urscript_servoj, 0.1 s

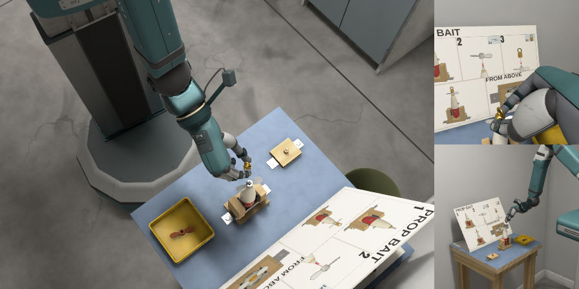R joints -8 42 127 -39 51, 583 109 205, 31 52 -80, 86 -51 0, 3, tips 16 32 125, 16 57 125, 7 44 66. Torso joints 869. Camera 821 -71 1022, -35 18 -92, 50 87 -2
servoj([-0.1386, 0.7255, 2.2175, -0.6830, 0.8985])
rq_move(246)
set_thumb([0.016, 0.032, 0.125])
set_index([0.016, 0.057, 0.125])
set_middle([0.007, 0.044, 0.066])
set_torso([0.869])

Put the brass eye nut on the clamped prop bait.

servoj([-0.1214, 0.7738, 2.1529, -0.6676, 0.8986])
rq_move(255)
set_thumb([0.017, 0.040, 0.123])
set_index([0.017, 0.050, 0.123])
